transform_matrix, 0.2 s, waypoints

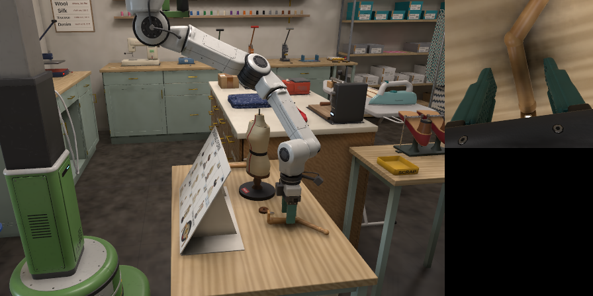R 746 -228 35, 0 0 -100, -9 -100 0, 57. Base. Camera 389 -1193 654, 13 93 -35, 99 -14 -1
matrix: 0.996 -0.093 -0.003 0.746 -0.093 -0.996 0.002 -0.228 -0.003 -0.002 -1.000 0.035; gripper: 0.057
base: 0.000 0.000 0.000

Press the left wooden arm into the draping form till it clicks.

matrix: 0.996 -0.095 0.001 0.743 -0.095 -0.995 0.002 -0.228 0.000 -0.002 -1.000 0.017; gripper: 0.038
